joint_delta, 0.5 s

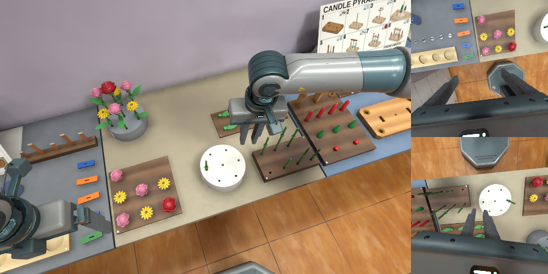R joints 108 30 -98 103 -74 87 -95, 580 -108 184, 0 1 -100, 23 97 1, 22. L joints -19 129 27 124 123 -73 45, 442 354 245, 0 0 -100, 0 -100 0, 128. Torso joints 596. Base. Camera 298 90 793, 47 -12 -88, -29 -96 -2

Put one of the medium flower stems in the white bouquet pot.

R491585494521482516429500 L500500500500500500500500 B500500500
